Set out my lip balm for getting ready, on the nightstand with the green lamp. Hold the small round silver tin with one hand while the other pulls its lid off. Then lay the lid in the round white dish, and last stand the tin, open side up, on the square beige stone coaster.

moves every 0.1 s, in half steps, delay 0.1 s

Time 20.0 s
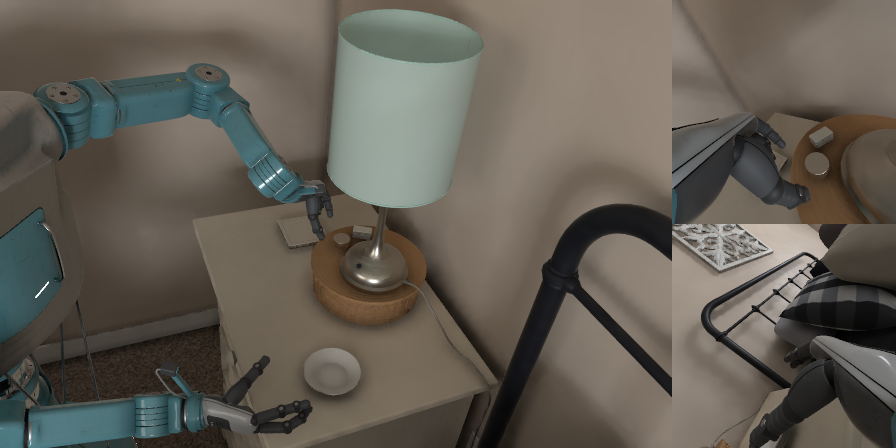C538 R494711408577486562563500422096t515488623i521606624m504606625e378700377 L509698505537593495481502402044t515493624i515413626m506456574e443643538

hold
hold
hold
L512506498t500495500i500504500
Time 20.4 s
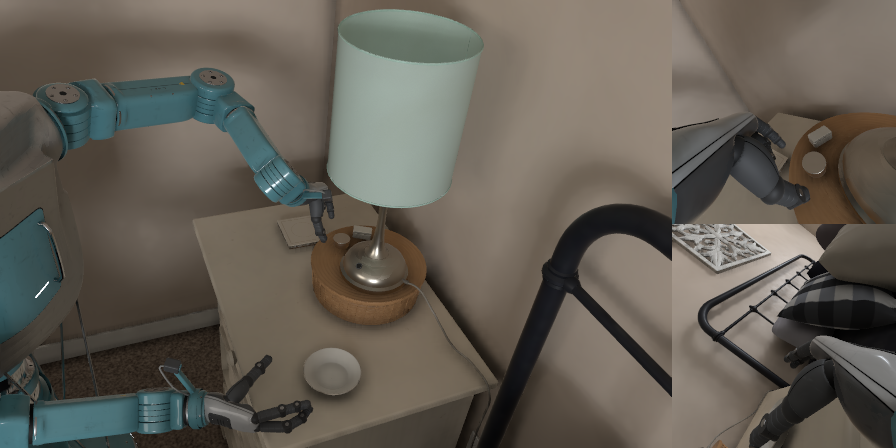C538 R495711408578486561562500422096t515488623i521606624m504606625e378699377 L510698505536593496482503402044t515493624i515413626m506456574e444643537

L526512495
L531518493t500495500i500504500
L531518493t500496500i500504500
L526520495t500497500i500504500
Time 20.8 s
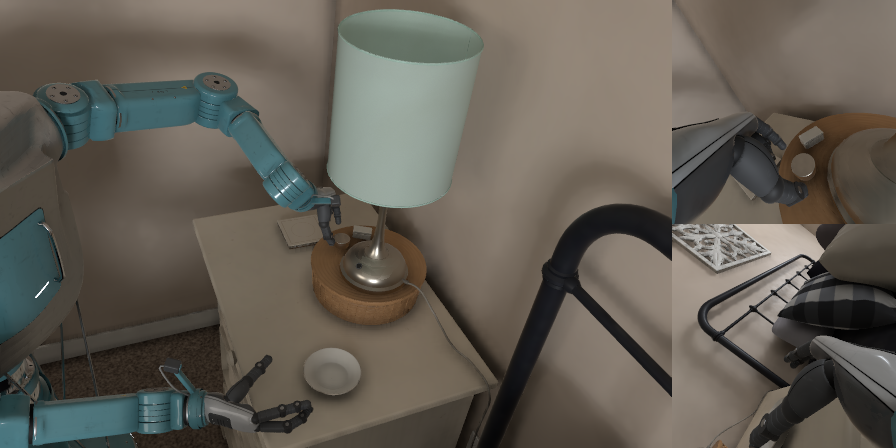C538 R495711408578486562562500422096t515488623i521606624m504606625e378699377 L516702503535593496482503402036t515488624i515418626m506456574e447645533

L519522495498500501500t500497500i500504500
L510520498t500497500i500505500
L504516499500500500500t500496500i500505500
L500510500t500496500i500506500
